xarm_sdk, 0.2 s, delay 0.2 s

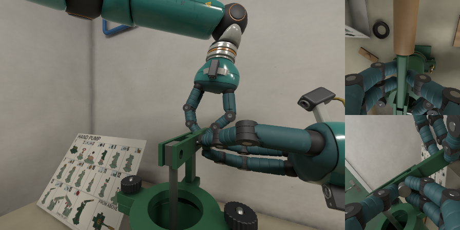R 371 60 317, 5 100 -1, 86 -5 -50, 6, tips 0 -12 145, 12 11 146, -12 10 146. L 451 88 324, -14 20 -97, -6 -98 -19, 5, tips 0 11 145, 12 -11 146, -12 -11 146. Base. Head 25 0. Camera 190 38 357, 91 42 0, 42 -91 0
right.set_servo_cartesian([371.0, 59.9, 316.7, -90.7, -59.8, -2.5])
right.set_gripper_position(41)
right.move_thumb(0.0, -12.3, 145.1)
right.move_index(11.5, 11.2, 146.2)
right.move_middle(-11.5, 10.5, 145.7)
left.set_servo_cartesian([451.2, 87.8, 324.5, -168.8, 8.7, -1.8])
left.set_gripper_position(35)
left.move_thumb(0.0, 11.2, 144.7)
left.move_index(11.5, -10.9, 145.9)
left.move_middle(-11.5, -11.3, 146.5)
base.move(0.0, 0.0, 0.0)
head.move(24.9, 0.0)

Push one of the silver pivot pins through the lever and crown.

right.set_servo_cartesian([369.4, 68.6, 316.6, -90.7, -59.8, -2.5])
right.set_gripper_position(0)
right.move_thumb(0.0, 4.1, 137.7)
right.move_index(11.5, -4.2, 139.5)
right.move_middle(-11.5, -1.9, 140.3)
left.set_servo_cartesian([450.9, 87.6, 325.9, -168.8, 8.6, -1.8])
left.set_gripper_position(0)
left.move_thumb(0.0, -16.8, 127.0)
left.move_index(11.5, 13.7, 132.3)
left.move_middle(-11.5, 11.9, 135.3)
head.move(24.8, 0.1)
